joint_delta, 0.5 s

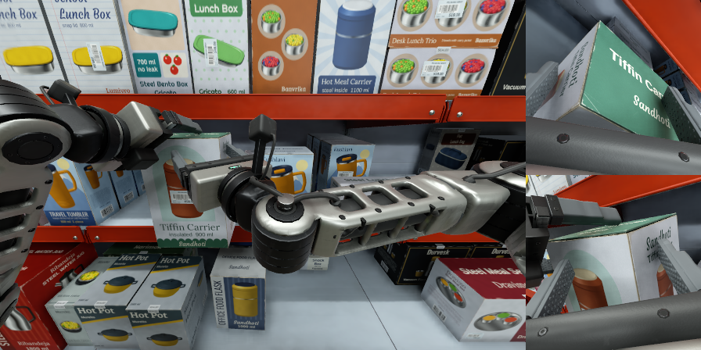R joints 101 20 -90 123 -2 -68 -82, 448 102 1290, 79 59 19, 60 -80 -1, 88. L joints 65 36 -22 129 37 -96 -110, 494 183 1298, 95 -19 -25, -2 -84 54, 110. Torso joints 451. Camera 134 0 1365, 94 0 -34, 0 -100 0

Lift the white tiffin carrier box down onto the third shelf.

R499528506537493534505497 L532470481512528463525500
